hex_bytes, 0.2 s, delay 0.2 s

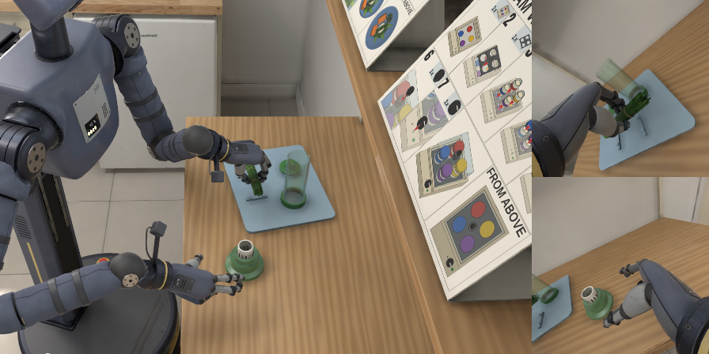R -34 1072 779, 45 58 68, 84 0 -55, 96, tips 15 -9 124, 23 101 126, 6 102 125, -10 40 66, -22 39 59. L 42 1074 1077, 21 96 18, -93 25 -26, 19, tips 15 -28 126, 24 -62 126, 6 -63 126, -10 -43 56, -22 -41 51. Base. Camera 1175, 5 70 71, 100 -7 0

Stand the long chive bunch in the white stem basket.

8008008008008008000008008008008008008008008008008008008008008008008F383276877A9A383DF58800800800800800800800800800800800800800800800800800800
